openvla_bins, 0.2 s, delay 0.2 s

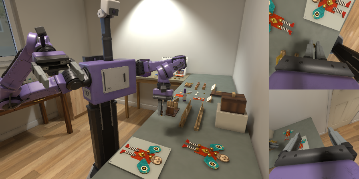R -211 -33 438, 66 61 -43, -68 24 -69, 94. L 139 120 739, -5 99 11, -92 -8 37, 12. Base. Camera 472, -4 -96 -29

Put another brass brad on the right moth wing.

128 128 128 128 128 128 255 111 150 103 128 126 127 0 128 128 128
